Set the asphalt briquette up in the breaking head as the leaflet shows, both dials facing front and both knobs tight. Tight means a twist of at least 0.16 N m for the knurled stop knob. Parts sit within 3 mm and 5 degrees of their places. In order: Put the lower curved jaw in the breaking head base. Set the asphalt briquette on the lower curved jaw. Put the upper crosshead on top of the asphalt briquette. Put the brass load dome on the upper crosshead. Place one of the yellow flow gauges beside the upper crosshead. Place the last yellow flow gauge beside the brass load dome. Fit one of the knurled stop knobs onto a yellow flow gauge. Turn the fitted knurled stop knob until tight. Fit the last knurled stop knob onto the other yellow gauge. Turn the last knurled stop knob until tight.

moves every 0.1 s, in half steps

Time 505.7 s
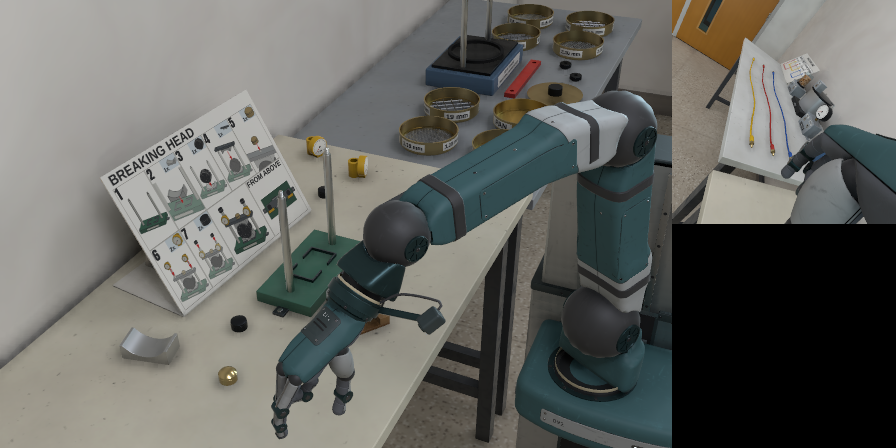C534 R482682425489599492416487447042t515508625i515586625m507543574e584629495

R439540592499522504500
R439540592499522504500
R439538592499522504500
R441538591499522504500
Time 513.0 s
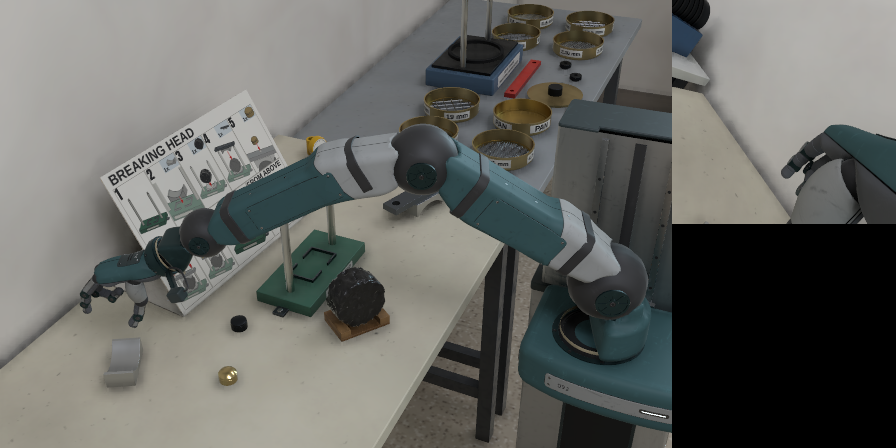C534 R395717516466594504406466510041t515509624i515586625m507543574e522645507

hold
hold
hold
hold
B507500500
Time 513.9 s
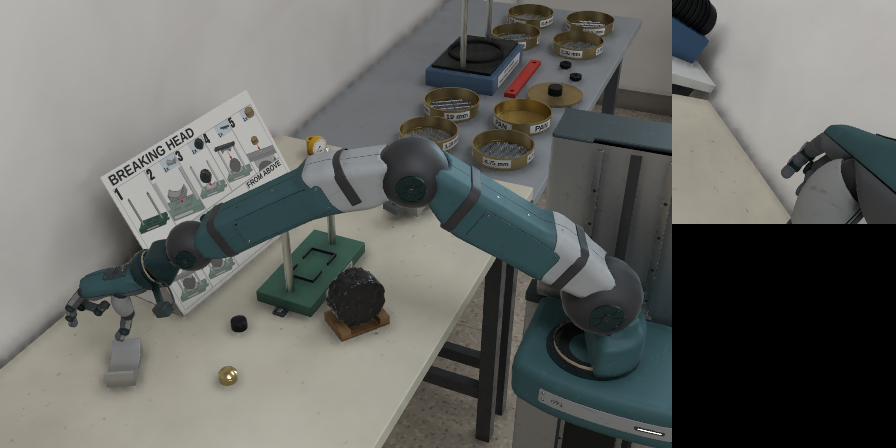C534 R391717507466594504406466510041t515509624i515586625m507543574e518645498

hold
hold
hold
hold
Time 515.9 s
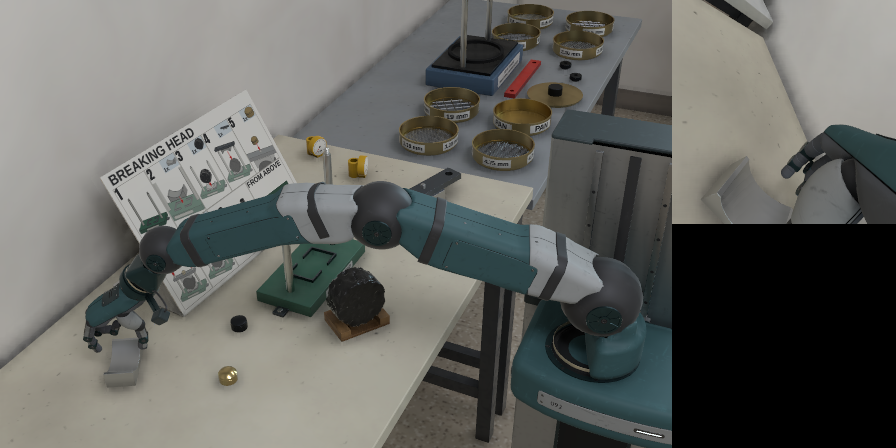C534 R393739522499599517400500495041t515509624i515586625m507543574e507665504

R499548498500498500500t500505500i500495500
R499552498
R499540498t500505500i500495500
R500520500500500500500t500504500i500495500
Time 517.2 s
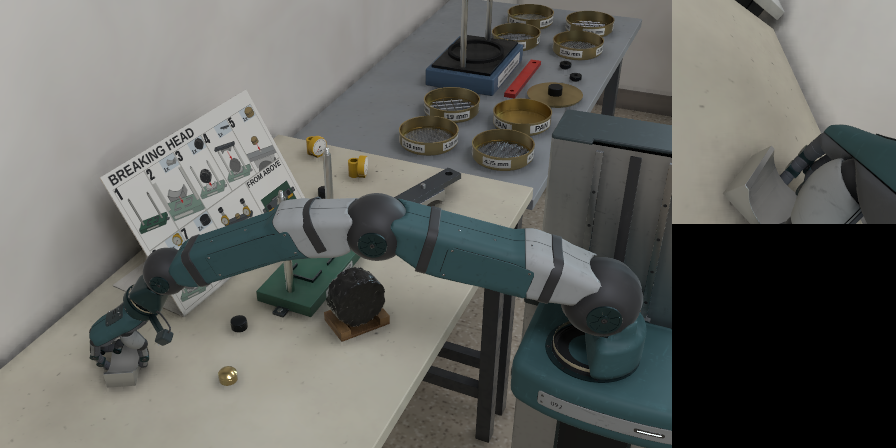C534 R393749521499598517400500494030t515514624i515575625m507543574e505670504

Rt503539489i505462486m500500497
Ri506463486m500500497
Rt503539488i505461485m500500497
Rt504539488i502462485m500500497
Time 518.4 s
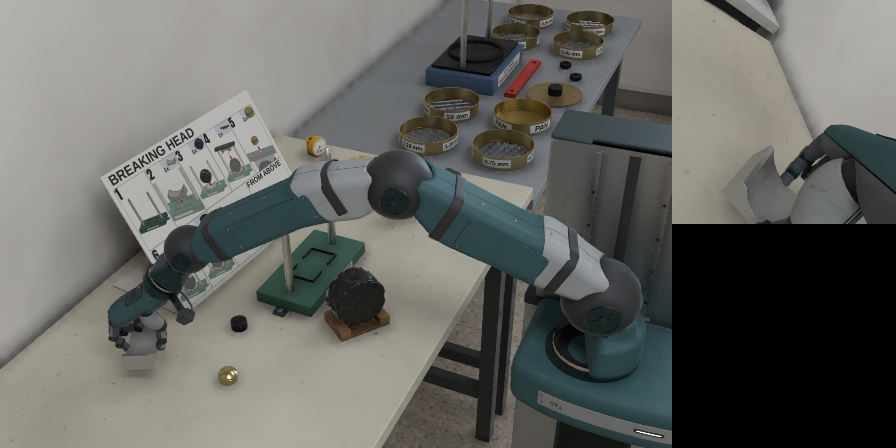C534 R406736520499598517400500495028t517515624i514573625m507544564e515649503

R600454520499506498500
R599458533499508498500
R598462542499510498500
R596464544499512498500
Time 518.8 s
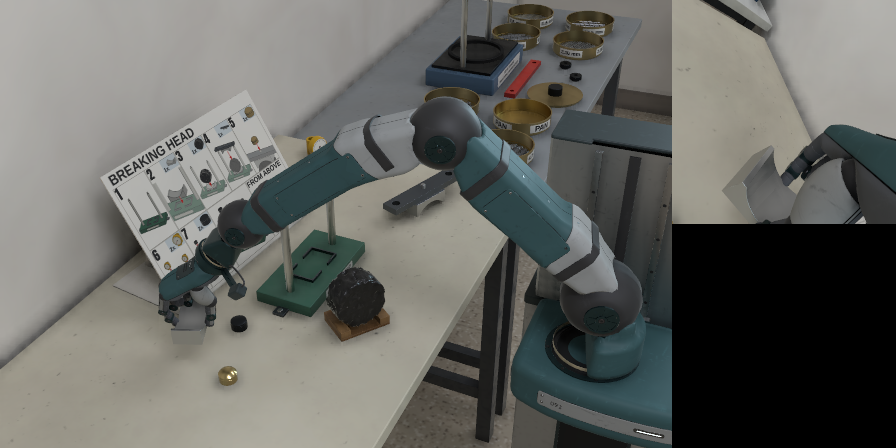C534 R427728526500598517400500501029t517515624i514573625m507544563e531631503

R597462546499512498500
R597462546499512498500t501540488
R597462546499514498500
R598464548499514498500
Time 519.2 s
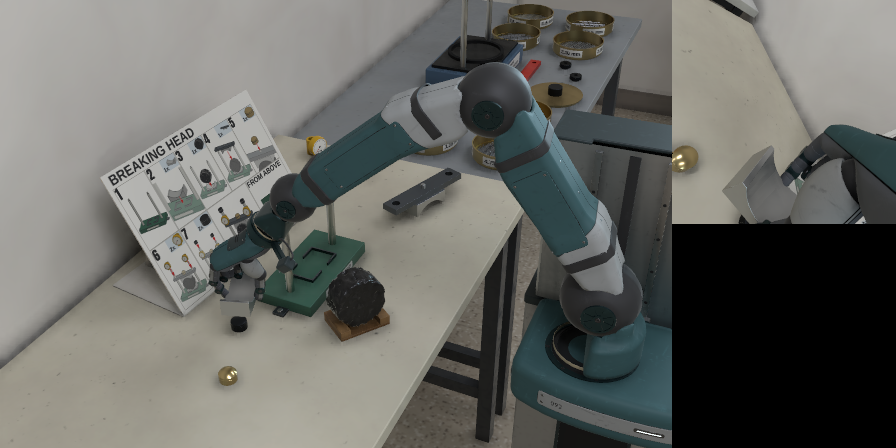C534 R446722534501599517400500509029t517515625i514573625m507544563e547620503

R598464548501516497500
R598462550499516498500
R598462548500518500500
R598462548500518500500
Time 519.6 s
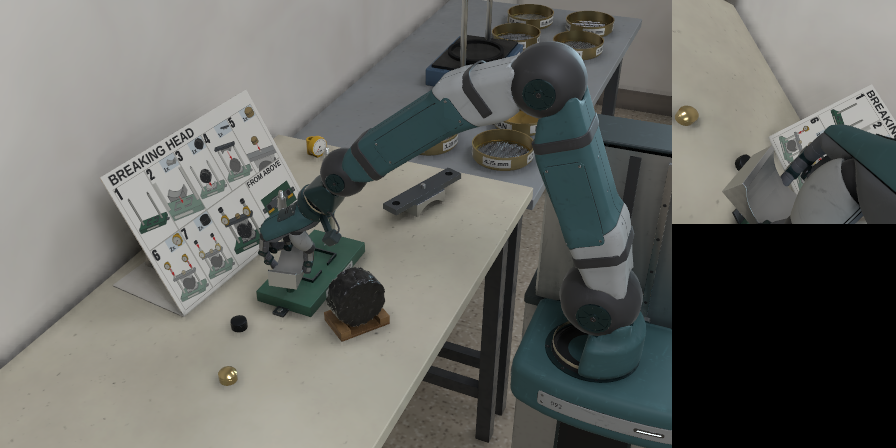C534 R470714545503599517403499523029t517515625i514573625m507544563e564614501

R598464550501520497500
R599466552501520497500
R592476561501522497500
R578490570499524498500t500540487
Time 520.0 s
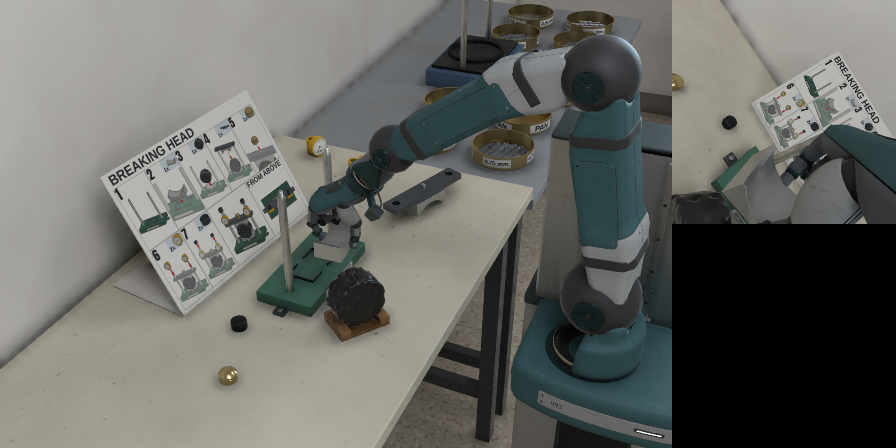C534 R490708555506599516407500537029t517515625i514573625m507544563e578611496

R536522576499520498500
R489550578502512499500
R458568572
R444572562
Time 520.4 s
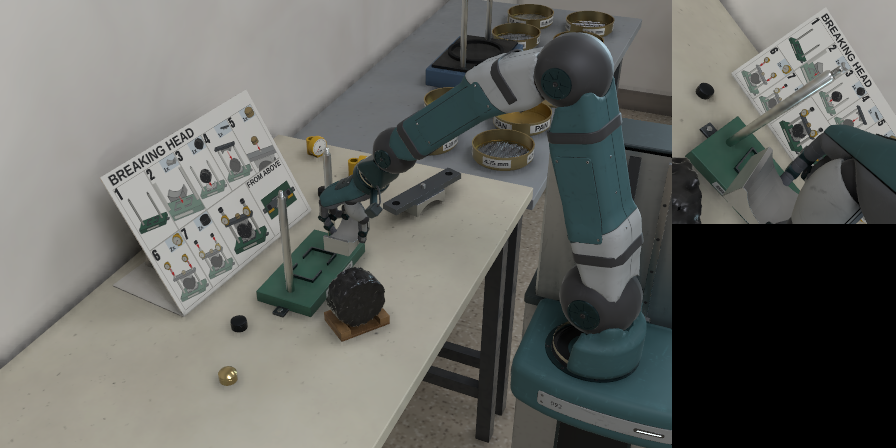C534 R490718570508599515411500546029t514515624i514573625m507544563e568613506

R440572557
R438570554
R446560547
R456548537
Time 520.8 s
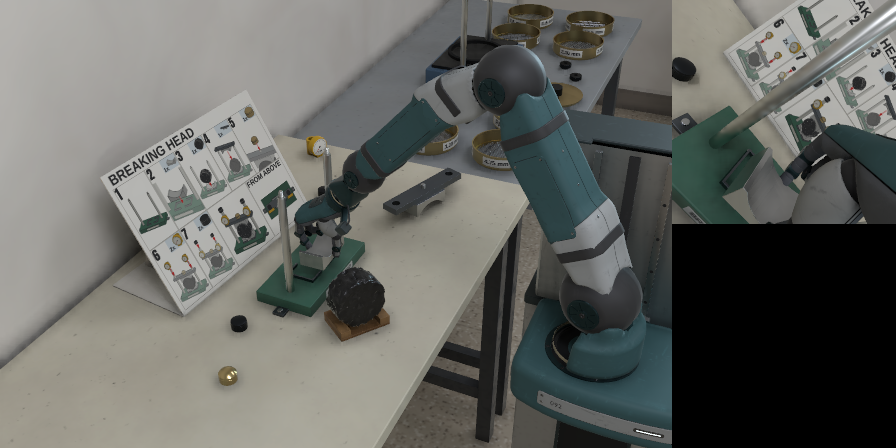C534 R478734581509598515411501546029t513515624i514573625m507544563e551623520

R472528523
R487508511t504539488
hold
R500496500
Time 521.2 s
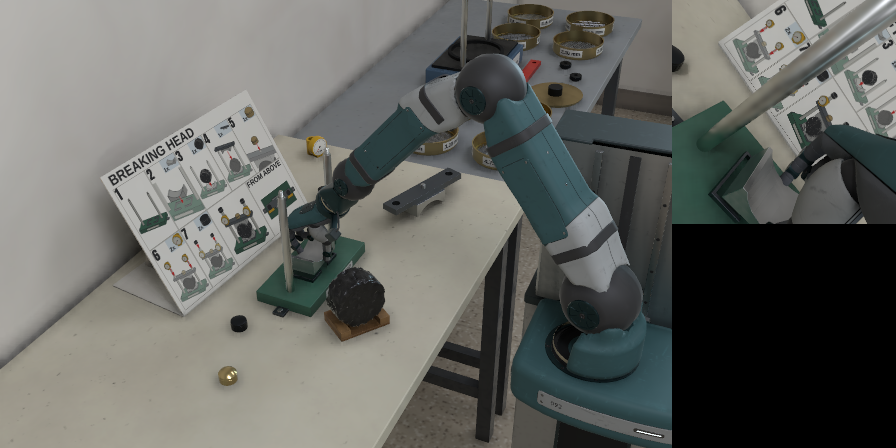C534 R474738584508598515411500546029t514515624i514573625m507544563e547627523

hold
hold
hold
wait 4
R499496498497500497500t505539488
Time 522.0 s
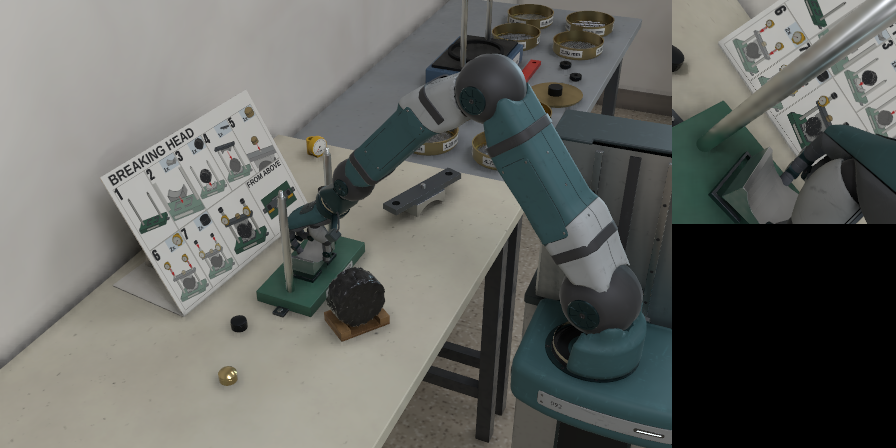C534 R474738584508598515411500546029t514515624i514573625m507544563e547627523

R498498501494500494500
R496498501494500494500
R496500501496500495500
R498504501496500495500
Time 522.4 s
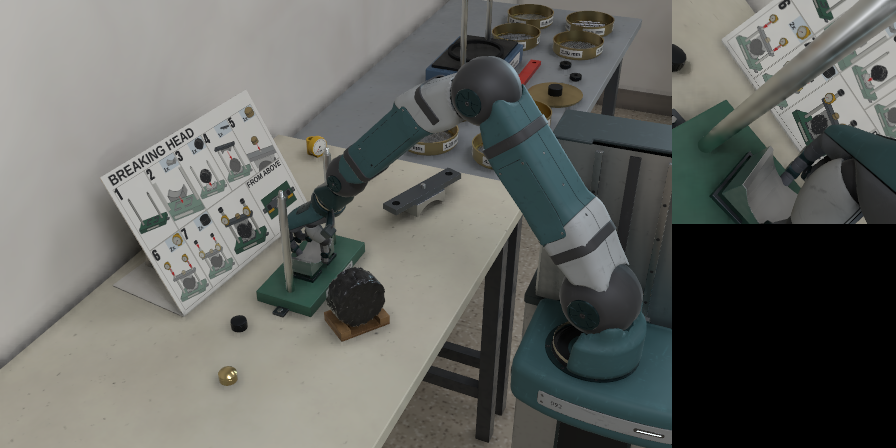C534 R474739584513599511411506546029t516515624i514573625m507544563e546628524

R500508500
R496504499499498498500
R493498498
R497498497502502506500
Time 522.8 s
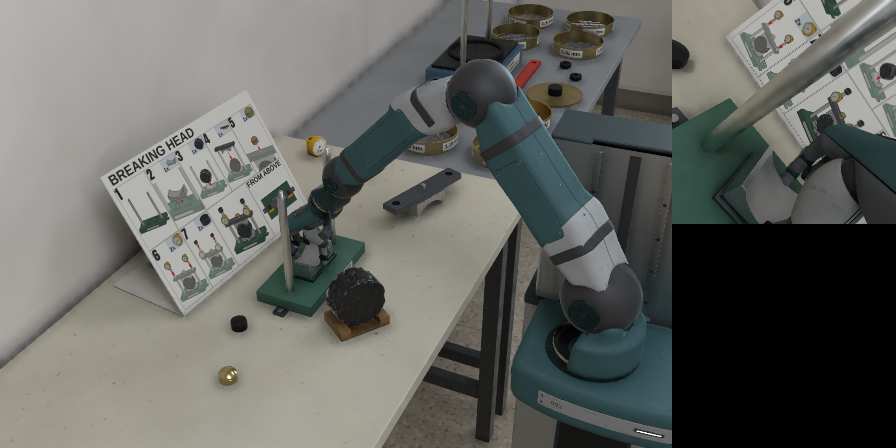C534 R473741584514598511411508545029t515515624i514573625m507544563e544629525

R501500497505504509500
R504500499505504509500
R506500498
R504500499
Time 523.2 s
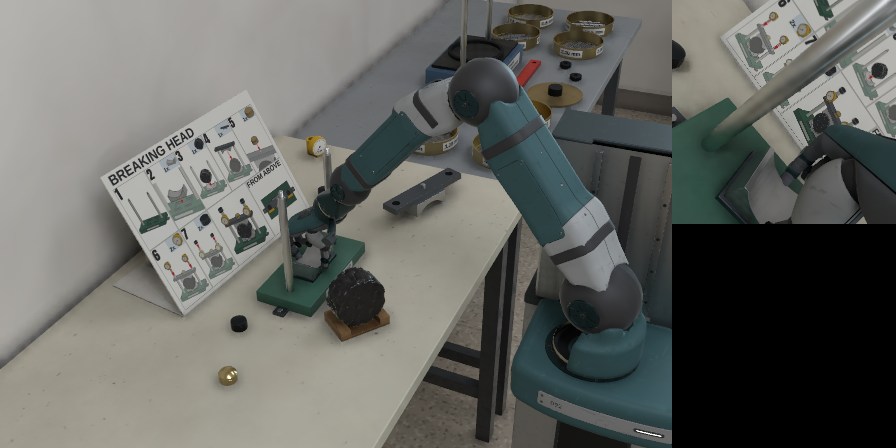C534 R473742584509599513412502547029t514515624i514573625m507544563e545629525

R502498499501500502500
hold
hold
R502498499t503531492i505471491
Rt501511499i502490499
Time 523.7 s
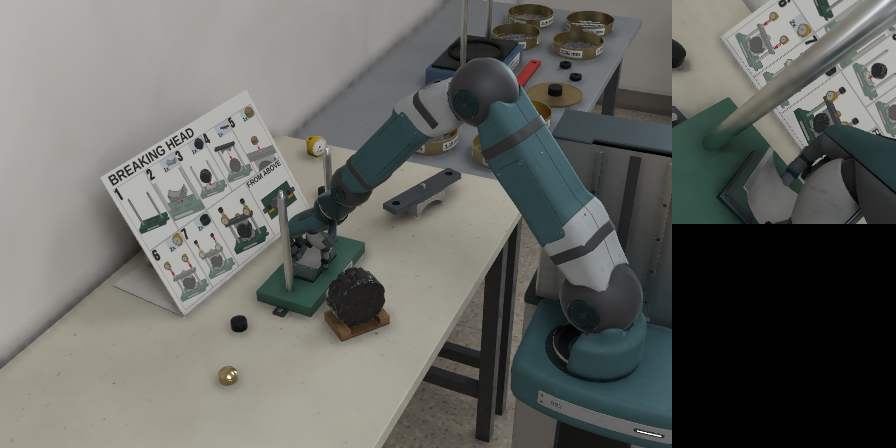C534 R473742584508599513412501547029t514515624i515574625m507544563e545629525

Rt500499500i500501500
Rt500497500i499503500
Rt500495499i499504499
Rt501492499i500509499m500499505
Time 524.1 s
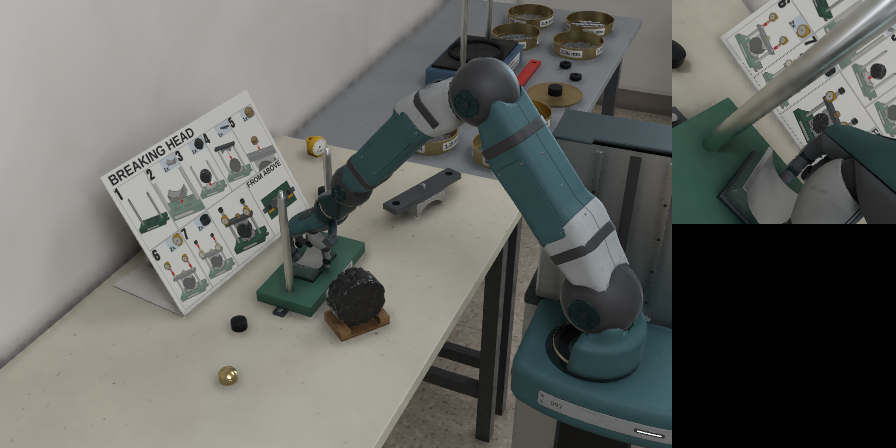C534 R473742584508599513412501547035t514511624i514578625m507544563e545629525

Rt500496500i500508500m500500506
Rt501499500i501504500m500500506
Rt500502501m500500506
Rt500502500m500499505
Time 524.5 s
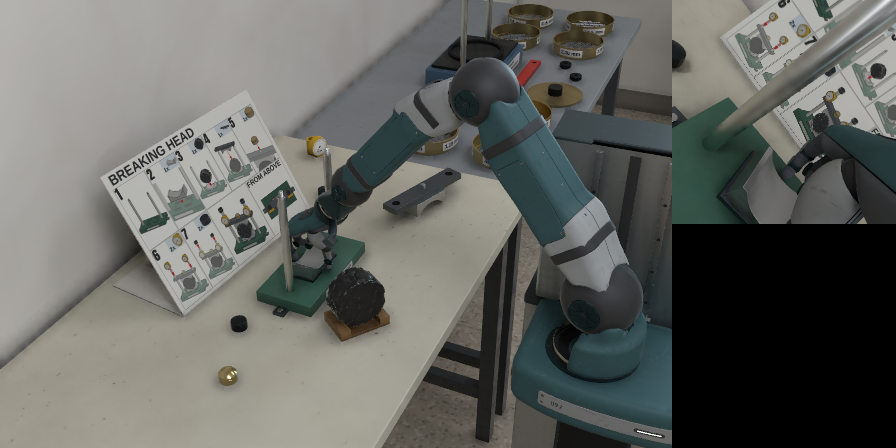C534 R473742584508599513412501547041t515508624i515584625m507544570e545629525

R500496500t500502500
R500480500
R500462500
R500456500
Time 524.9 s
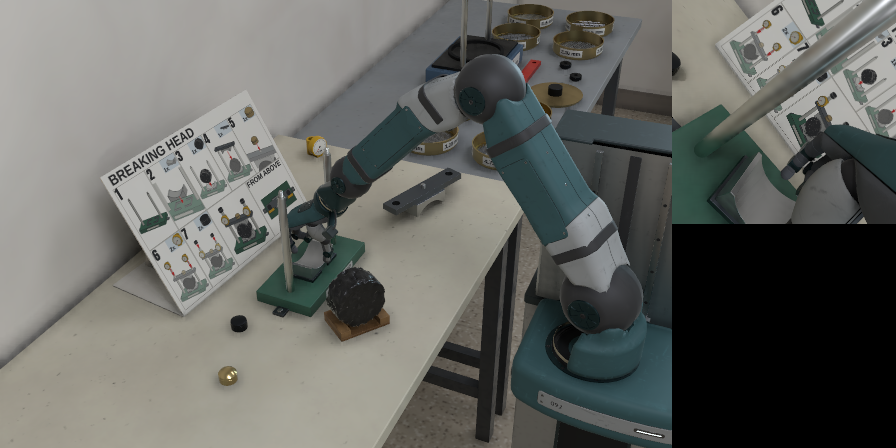C534 R473737584508599513412501547038t515510624i515583625m507543574e547627524

R500458500
R500476500
R500492500
hold
hold
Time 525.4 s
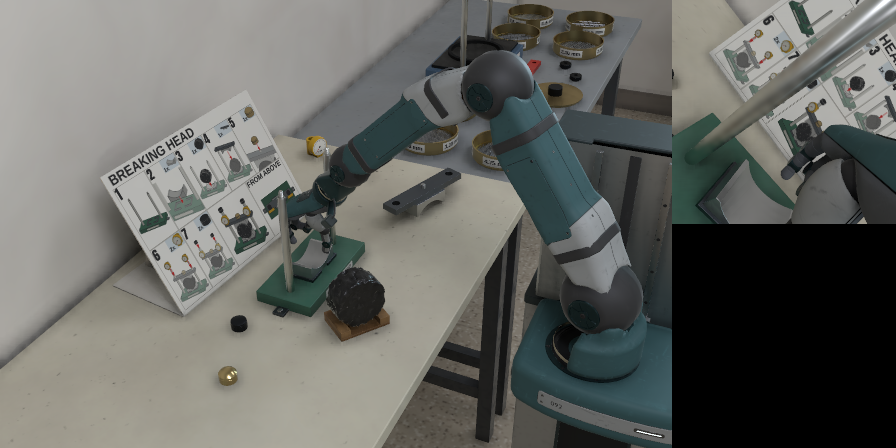C534 R473732584508599513412501547038t515510624i515583625m507543574e549625522

hold
Rt500498501i500503501m499500505
Rt500491501i502511501m499503521
Rt500483500i504516500m498524542
Rt500481498i505515499m498555544
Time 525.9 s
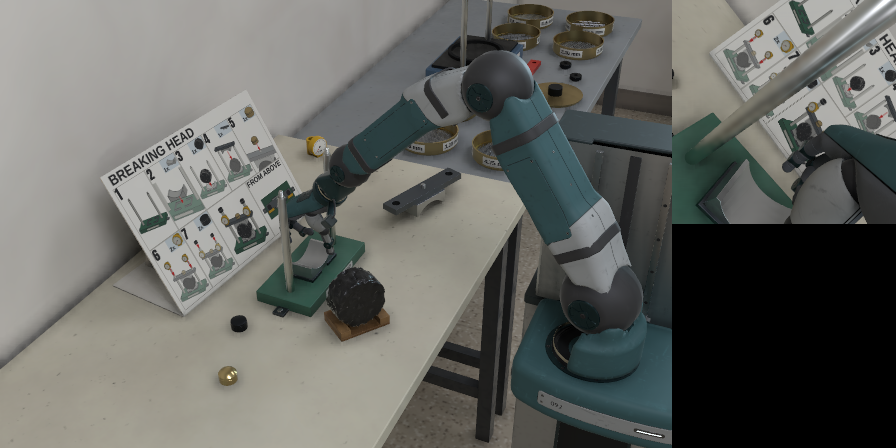C534 R473732584509599513412501547063t515498625i518597626m504554608e549625522

Ri504510499m499553529
Ri502507499m500540509
Rm500518500
hold
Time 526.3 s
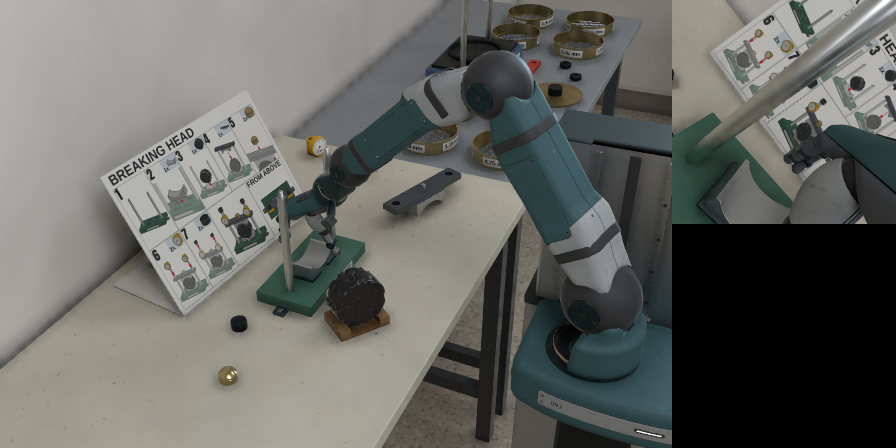C534 R473732584509599513412501547096t515488623i521605625m504605626e549625522

hold
R509486495496506501500t500516501i500488501m500489500
R519472487491514505500m500488500
R529462479488520508500t500514501i500488500m500488500
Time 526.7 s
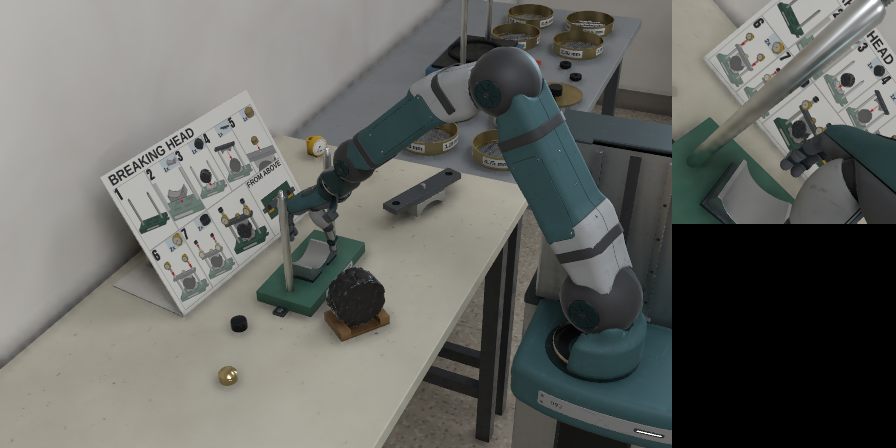C534 R476728582507599509416501554077t515502624i521593626m504596625e551623520

R532454476486524509500t500505500i500498499m500495500
R534452475485526512500i500497500m500495500
R535454473485526512500t500503500i500499500m500499500
R535462468485526512500t500508500i500495501m500498500
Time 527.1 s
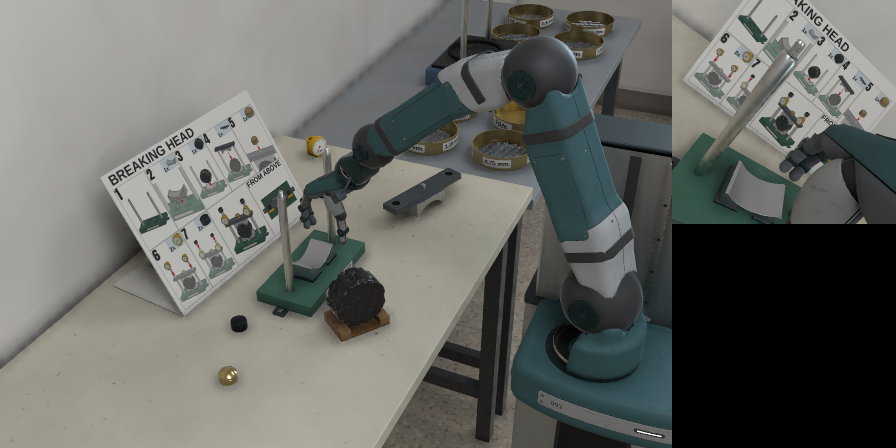C534 R483718575498600497428500569069t515506625i521590626m504591625e561617512

R535470462486526514500t500502500i500499500
R535480454486524515500t500506500i500495500m500496500
R535490443486524515500t500495500i501500500m500498500
R534504433485522518500
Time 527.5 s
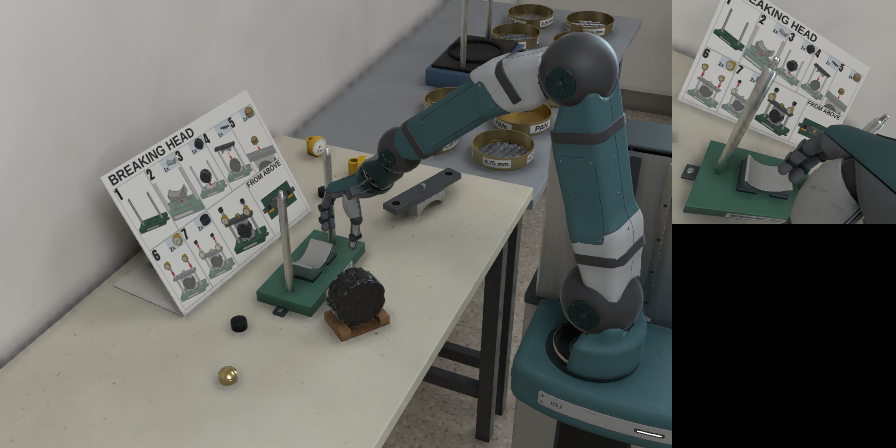C534 R490715564484598489442500582064t515509625i521587626m504588625e571612503

R533514425486520520500i500502500
R530516428487516517500
R525514438490512514500
R516510460493508511500
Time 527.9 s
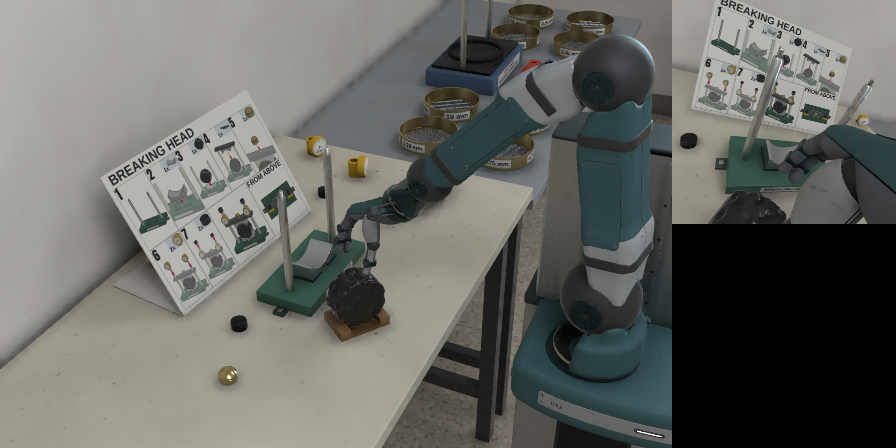C534 R496718549470594484452500588068t515505625i521588626m504588625e580610495

R505506479
R501502491498500501500
hold
hold
hold
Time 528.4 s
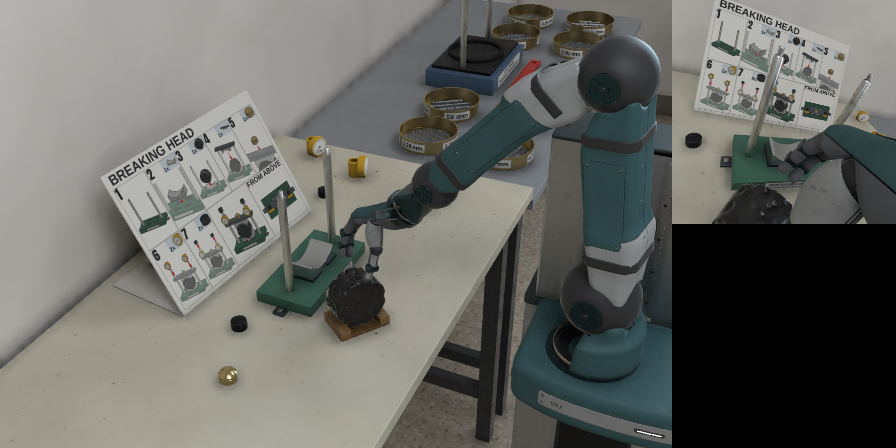C534 R497718548469594483453500588068t515505625i521588626m504588625e581610494

hold
R498524501499502503500
R499548503497504503500
R499560503
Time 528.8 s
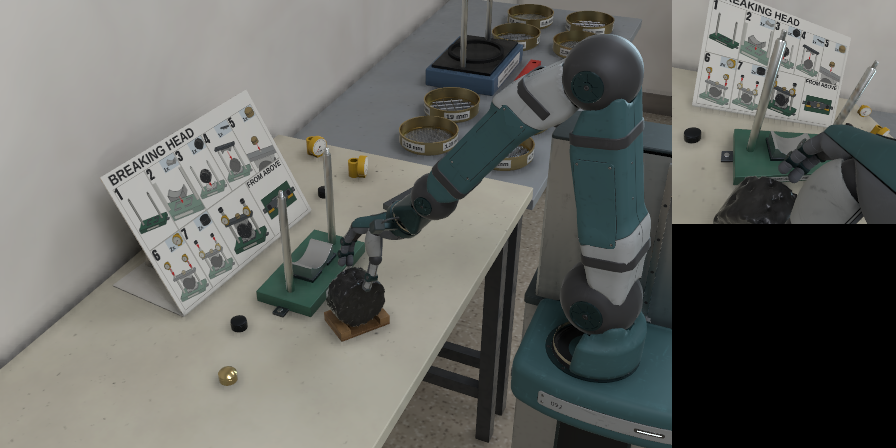C534 R496725548468593483455501589068t515505625i521588626m504588625e577611497

R501558502t500504500i500497500m500495500
R500548500
R500536500501500502500t500504500i500497500m500495500
R502520499t500504500i500496500m500495500
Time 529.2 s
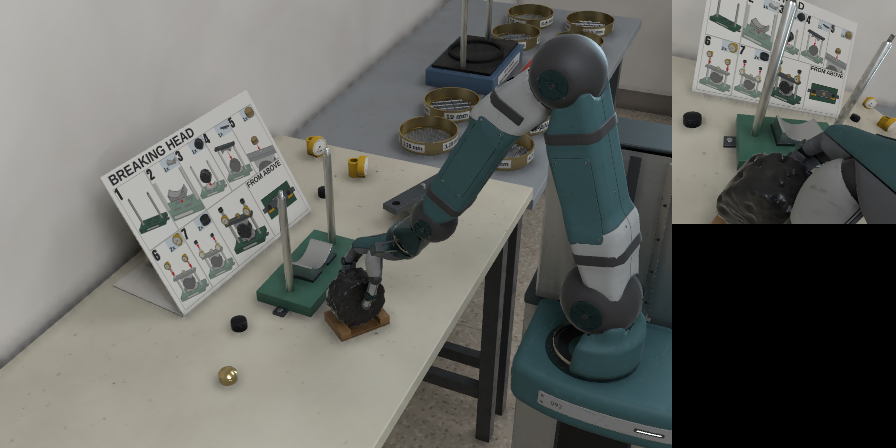C534 R496734548467593483455500589060t515509625i521585626m504583625e568613504

Rt500504500m500495500
Rt500504500i500496500m500495500
Rt500504500i500496500m500495500
Rt500504500i500496500m500495500
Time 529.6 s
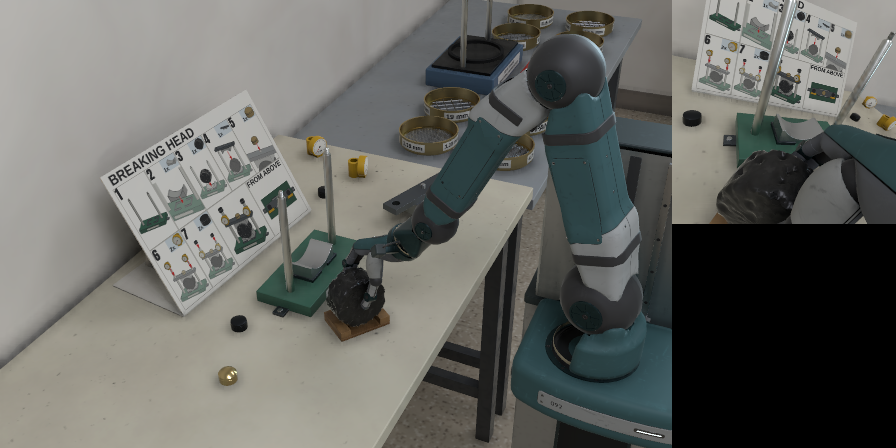C534 R496735548467593483455500589050t515514625i521580626m504578626e568613504

Rt500504500i500495500m500500499
Rt500504500i500495500
R500500500t500499500i500494500m500501500
Rt501513498i500491498m500494499
Rt502528494i500482496m500489498
Rt503540487i500475493m500486496
hold
R500494500t503539487i499474492m500485496
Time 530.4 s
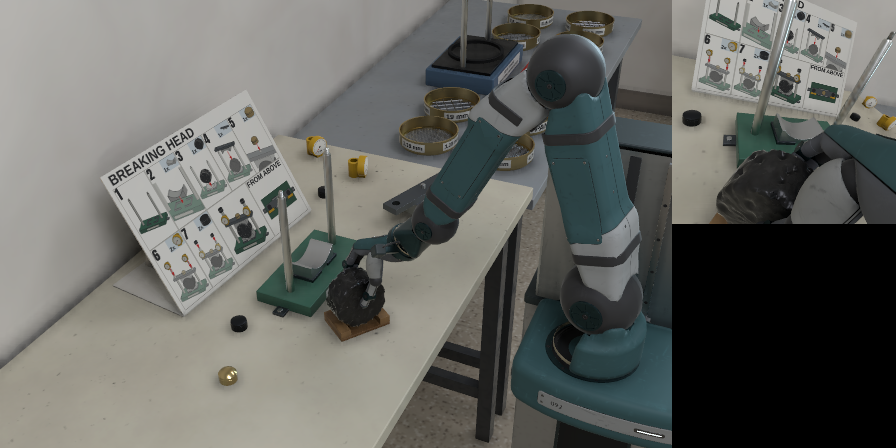C534 R496735548467593483455500589044t515518624i522576625m504577625e568613504

R500476500
R497454503
R493438517502496495500
R487434534507490489500
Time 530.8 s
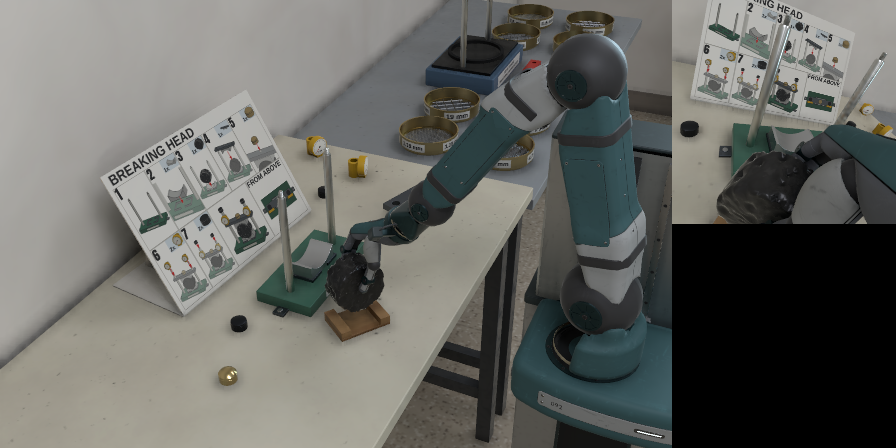C534 R495726551470594484453500588044t514517625i521575625m503576625e573612500

R478442550511484483500
R473452562514478480500
R470460564514476480500t506539487m501485496
R471466561514476480500
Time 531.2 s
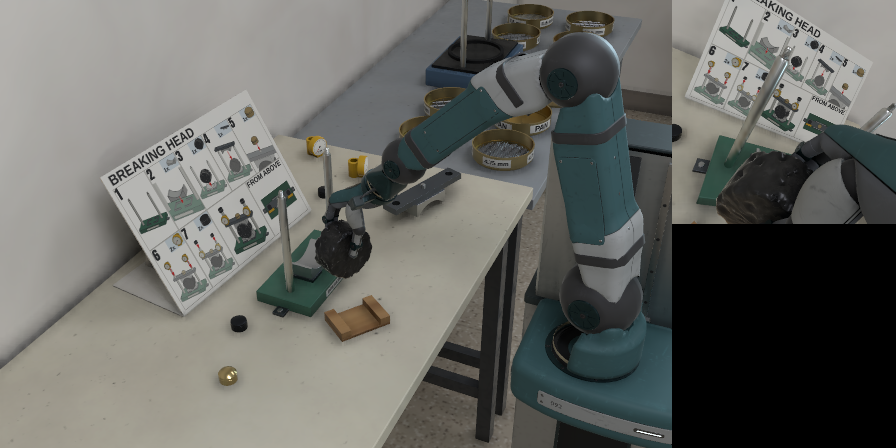C534 R490717564487599490439500579044t515517625i521575625m504576625e572612502

R471474555515474482500
R469484549516472486500
R465494544517472488500
R463502541517472488500
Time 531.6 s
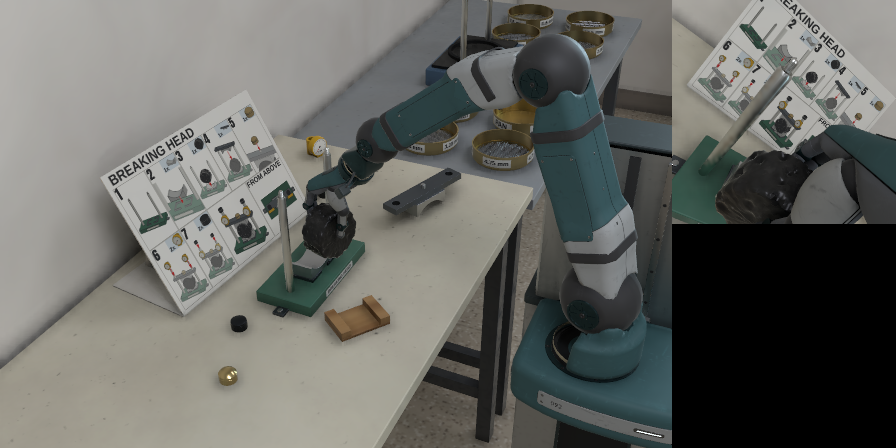C534 R483716575501600500424500565044t516517625i521575625m504576625e564615509

R460510537517472488500
R459516534518472490500
R464516525514476493500
R473512518511482494500
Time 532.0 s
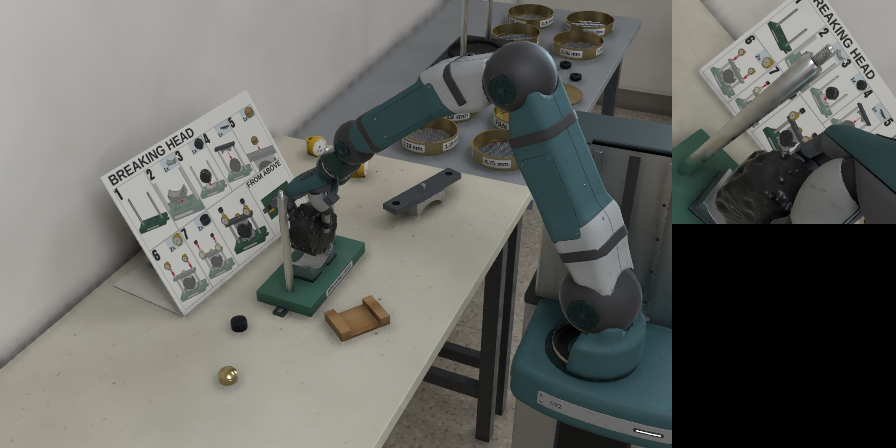C534 R475720582508599512413501549044t517517625i521575625m504576625e556620516

R484504510508490497500
R493498505504496501500t502540486i499474493
hold
hold
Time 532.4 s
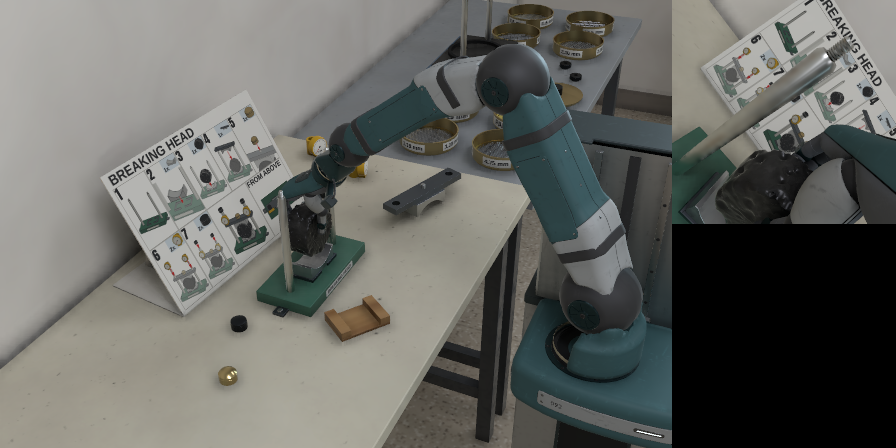C534 R473721584508599515411500546044t517517625i521576625m504576625e553621518

hold
R504494499499498498500
R504498499501498497500t501539487
R502514499501498497500
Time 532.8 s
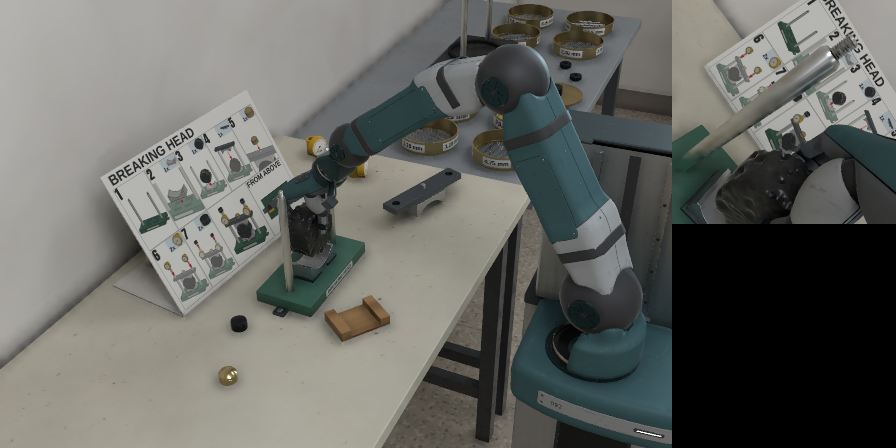C534 R474722583509598516411501545044t517517625i521576625m504576625e553621518

R502528499
R502526499
R502516499
R502504499
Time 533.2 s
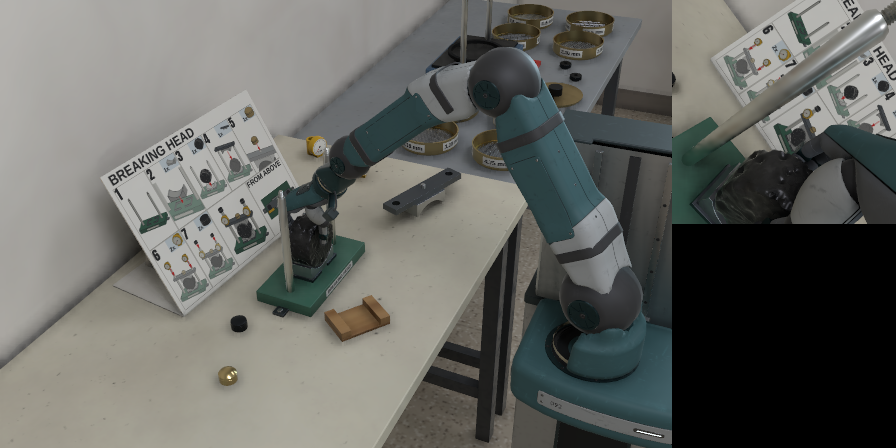C534 R474728583509598516411501545044t517517625i521576625m504576625e551623520

hold
hold
R503504501t500530492i500480496m500489497
Rt500511498i500493499m500496499
R503502501t500499500i500501500m500501500
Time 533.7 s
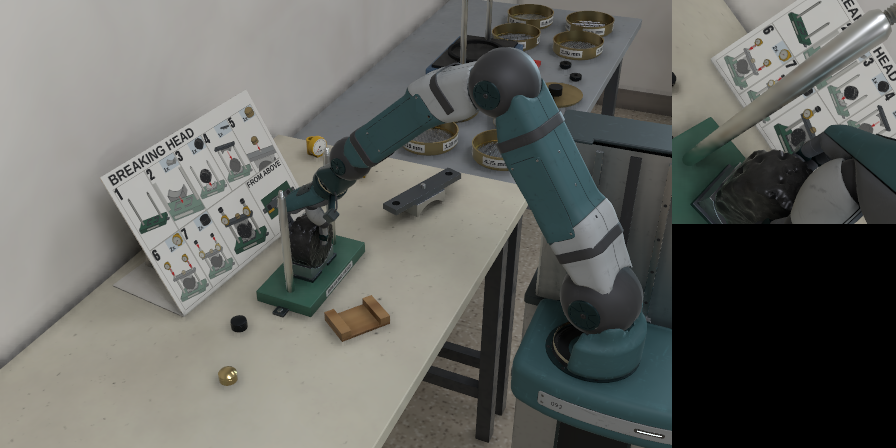C534 R474728583509598516411501545045t517516625i521576626m504576625e551623520

Rt500497500i499503500m500503500
Rt500496500i499505500m500505500
Rt499489500i500512500m500512500
Rt499492500i501509500m500508500
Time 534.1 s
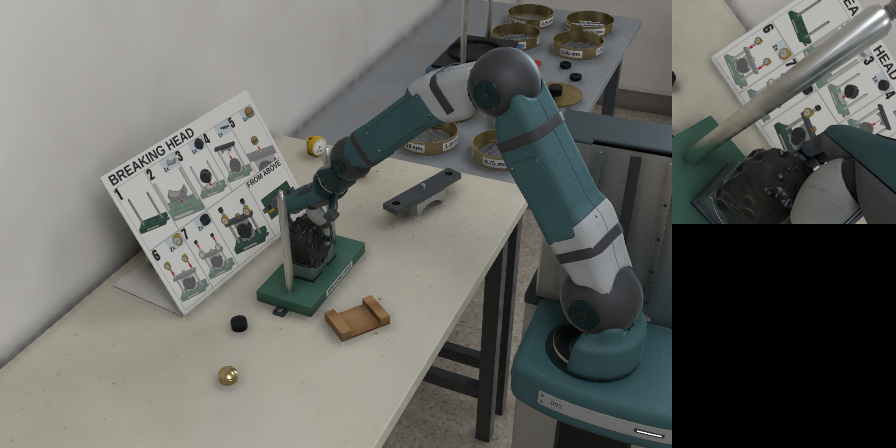C534 R474728584509598516411501545062t516509625i520585626m504585626e551623520

Rt499496500i501503500m500503500
Rt499501500
hold
R500496500
R500472500
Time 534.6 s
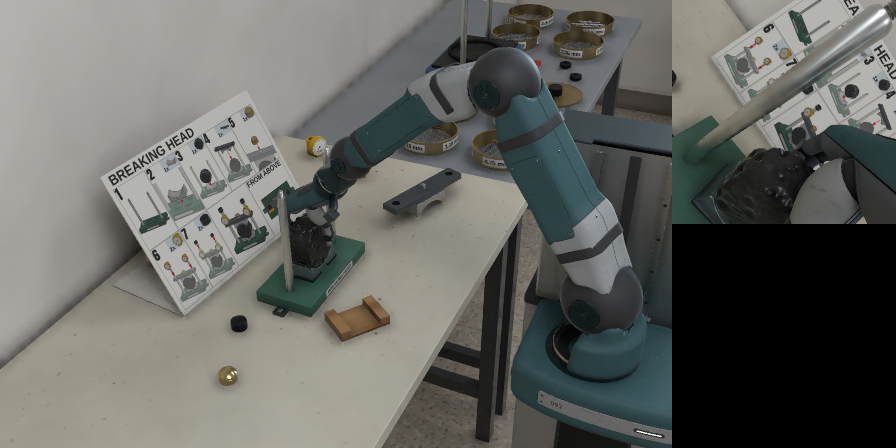C534 R474728584509598515411501545063t515508625i521586626m504586626e551623520

R501444497
R504424494
R513418489501502502500
R536428470500506506500
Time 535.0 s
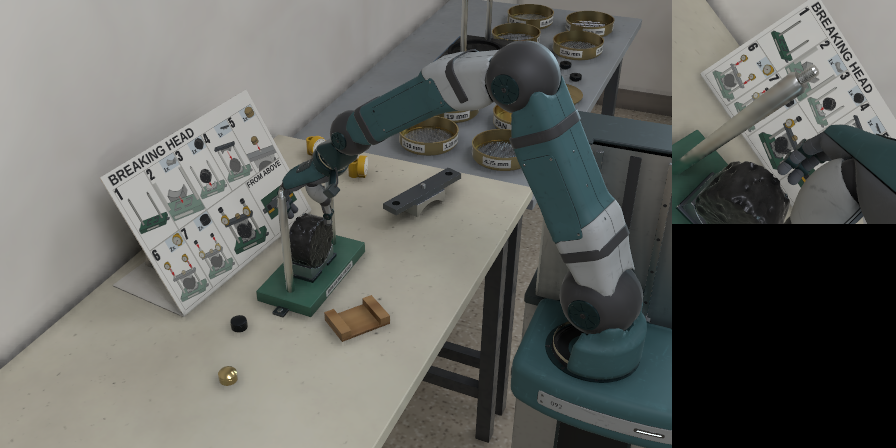C534 R475713582508598516411500545063t515508625i521586626m504586626e558618514

R560446447501506508500
R561478427501504510500
R547508418500502513500
R526526429500498511500
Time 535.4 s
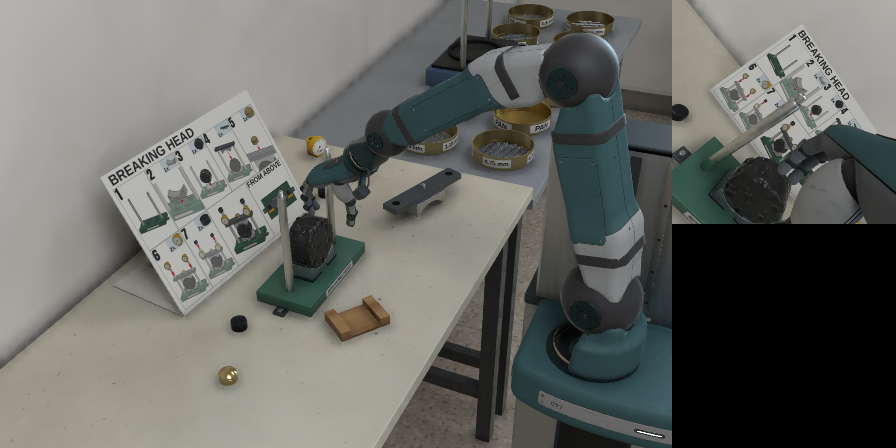C534 R487707568500599517413492548063t515508625i521586626m504586626e573612501

R509530448500496506500
R501520472
hold
hold
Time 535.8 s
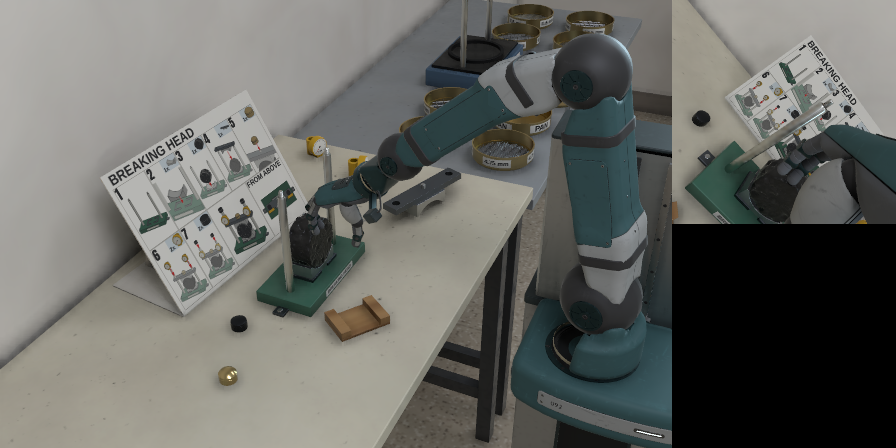C534 R488711561497599517412489546063t515508625i521586626m504586626e574611499

hold
hold
hold
R498502501
hold
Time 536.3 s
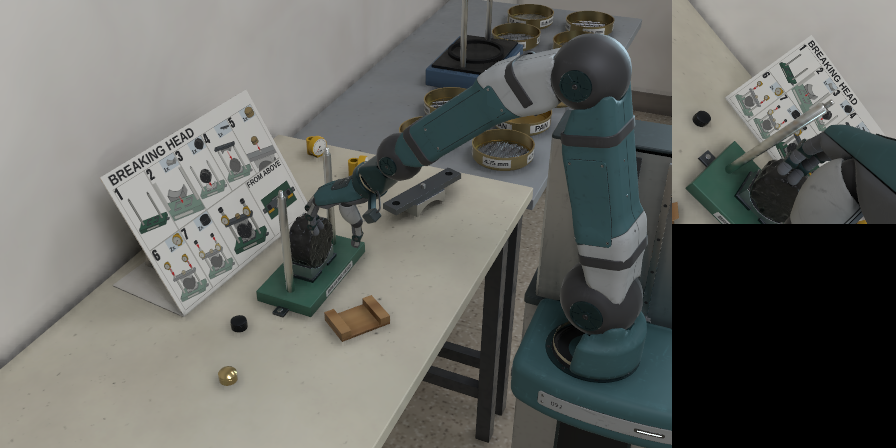C534 R488712561497599516412490546063t515508625i521586626m504586626e574611499

hold
hold
hold
B494500495
B483500486
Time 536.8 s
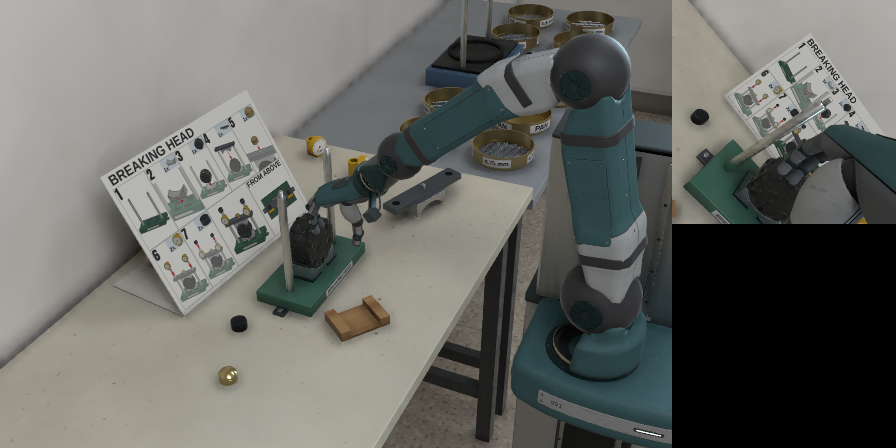C534 R489712563497599517412490547063t515508625i521586626m504586626e574611500

B471501476
B460501467
B451502461
B444502454
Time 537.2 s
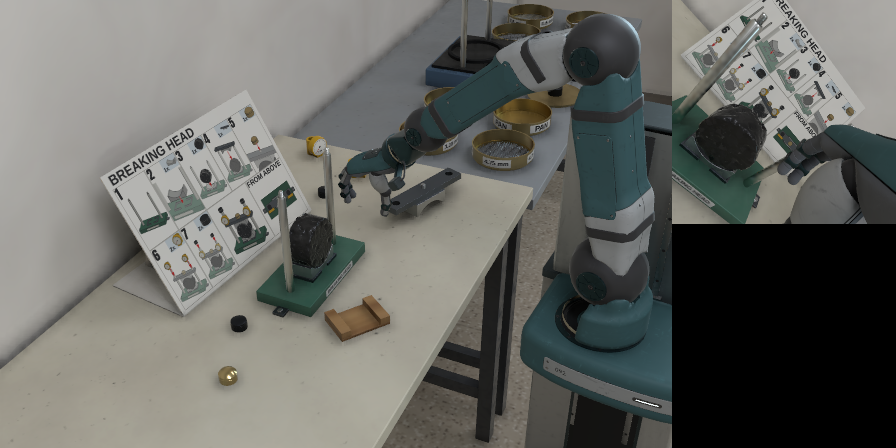C534 R505712591499599517418490556063t515508625i521586626m504586626e582611516

R503500501 B439503451
B436503448
B436503448
R500498500 B439503450
